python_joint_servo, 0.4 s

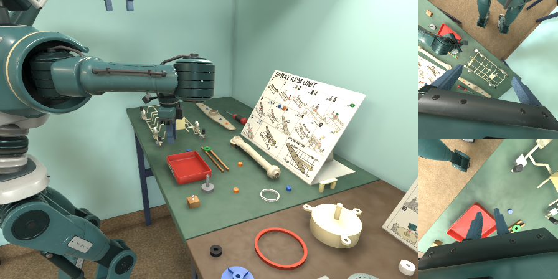R joints 91 60 -103 125 -97 80 -58, 367 -230 82, 1 0 -100, 84 55 1, 26. L joints 141 3 -92 66 -42 110 -109, 351 -27 493, 0 2 -100, -1 100 2, 110. Torso joints 390. Base. Camera -179 -884 466, 68 60 -42, 66 -75 0
right.servo_j([1.590, 1.051, -1.792, 2.175, -1.692, 1.392, -1.013])
right.gripper.move(0.026)
left.servo_j([2.464, 0.057, -1.614, 1.150, -0.730, 1.928, -1.904])
left.gripper.move(0.110)
torso.move(0.390)
base.move(0.000, 0.000, 0.000)

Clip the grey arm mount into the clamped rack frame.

right.servo_j([1.604, 1.390, -1.807, 2.205, -1.698, 1.399, -1.322])
left.servo_j([2.463, 0.060, -1.615, 1.156, -0.731, 1.924, -1.902])
torso.move(0.391)
